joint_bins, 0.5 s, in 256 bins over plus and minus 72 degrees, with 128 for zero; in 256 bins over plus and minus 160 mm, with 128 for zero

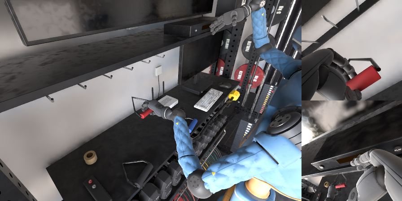R joints 95 45 -32 98 -83 89 -88, 438 -167 594, -6 89 -44, 98 -5 -22, 96, tips 17 -13 122, 29 106 124, 6 107 125, -18 107 121. L joints 33 36 -38 107 -9 -53 60, 626 232 178, 68 -2 -74, -74 -6 -67, 25, tips 17 -25 123, 25 -66 125, 6 -67 125, -14 -67 121. Torso joints 718. Camera 98 757 722, 59 -60 -54, -73 -68 -4

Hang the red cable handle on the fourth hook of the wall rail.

128 128 128 128 128 128 128 255 128 128 128 128 128 128 128 128 128 128 128 128 116 126 138 140 88 145 144 28 128 128 128 128 128 128 128 128 128 128 128 128 128
